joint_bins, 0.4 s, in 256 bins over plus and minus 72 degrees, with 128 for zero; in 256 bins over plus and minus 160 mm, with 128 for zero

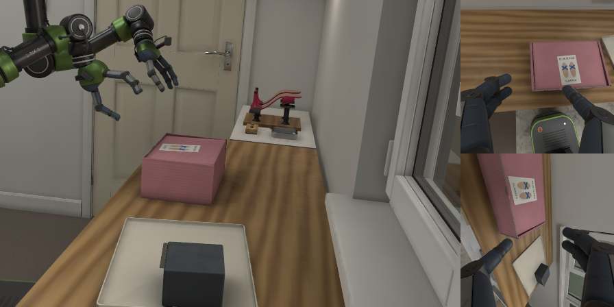R joints -36 -15 134 -11 -107 39, 431 -86 250, 81 -10 -57, 57 -8 82, 79, tips 0 -49 145, 12 48 146, -12 47 147. L joints 2 -1 124 49 -99 78, 523 133 271, 55 -15 -82, -26 -96 0, 81, tips 0 49 145, 12 -49 146, -12 -49 147. Torso joints 690. Base. Camera 657 -1600 555, 5 96 -27, 100 -2 9

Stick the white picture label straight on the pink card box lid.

done
